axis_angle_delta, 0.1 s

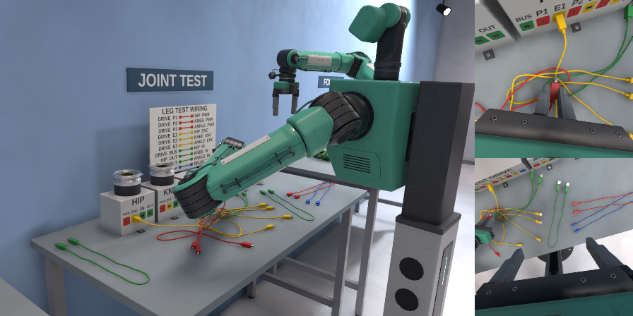R 491 -100 390, 0 0 -100, 0 -100 0, 110. L 532 198 88, 35 -12 -93, -35 -94 -1, 14. Camera -418 1121 537, 67 -71 -22, -72 -70 4

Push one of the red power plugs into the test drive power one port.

right position: 0.0 0.0 0.0; rotation: 0.92 0.36 -0.15 0.1
left position: 3.8 -1.6 -0.5; rotation: 0.03 -0.02 1.00 20.7; gripper: 0.0
